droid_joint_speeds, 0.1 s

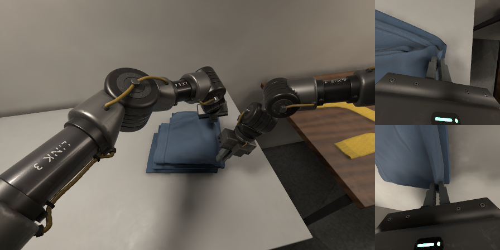R joints 94 35 -116 112 -45 4 -14, 462 -142 70, -6 40 -91, -3 -91 -40, 9. L joints 88 -21 -117 43 -49 -2 -21, 665 -144 69, 43 -21 -88, -7 -98 20, 7. Torso joints 729. Base. Head -3 48. Camera 129 -4 624, 67 -3 -74, -5 -100 0

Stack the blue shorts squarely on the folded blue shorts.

[-0.02, 0.00, -0.01, -0.03, 0.01, -0.01, -0.02, 0.93, 0.00, -0.02, -0.01, -0.04, -0.02, 0.03, -0.01, 0.90, 0.000, 0.000, 0.000, 0.00, 0.00, 0.00]
